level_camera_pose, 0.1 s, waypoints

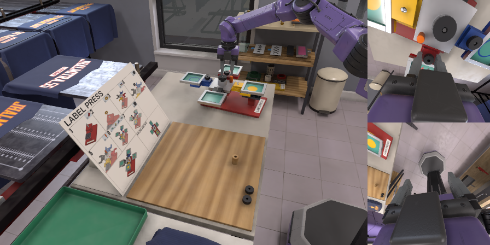R 616 303 1061, 0 100 0, 94 0 35, 94. L 186 574 1185, 0 100 0, -98 0 22, 34. Base. Camera 693, -2 59 81, 100 4 0
R654576515500600500594500535094 L546644546500600500402500522034 B500500500

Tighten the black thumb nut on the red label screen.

L546644546500600500408500538000
